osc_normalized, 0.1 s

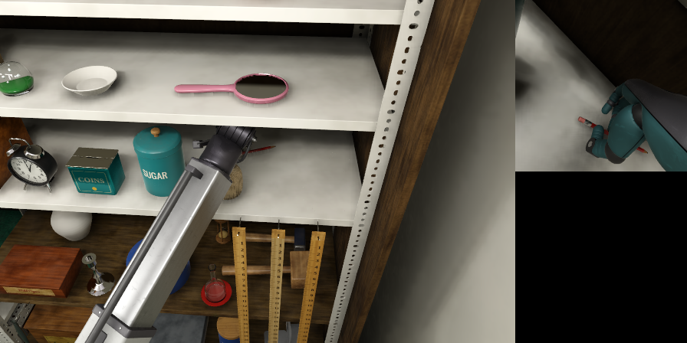R 363 -716 476, 16 -10 -98, 84 -51 19, 8, tips 18 28 104, 18 66 105, 6 36 87, -9 31 78, -19 32 71. Camera -321 -241 1129, 57 -49 -66, -65 -76 0

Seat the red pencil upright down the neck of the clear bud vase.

[0.004, 0.002, -0.024, 0.012, 0.027, 0.006, 0.83, 0.000, 0.000, 0.000, 0.000, 0.000, 0.000, 0.000, 0.000, 0.000, 0.000, 0.000, 0.000, 0.000, 0.000, 0.000]
